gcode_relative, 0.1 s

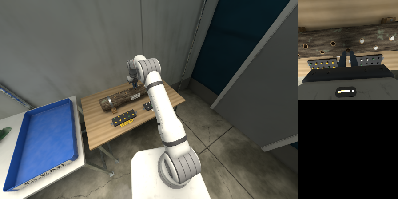R 728 155 175, 0 0 -100, 36 -93 0, 11. Camera 2 138 793, 66 -11 -75, -16 -99 0

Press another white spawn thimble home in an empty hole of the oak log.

G91 G1 X0.3 Y0.0 Z-5.2 A0.0 B0.0 C0.0 S9.0
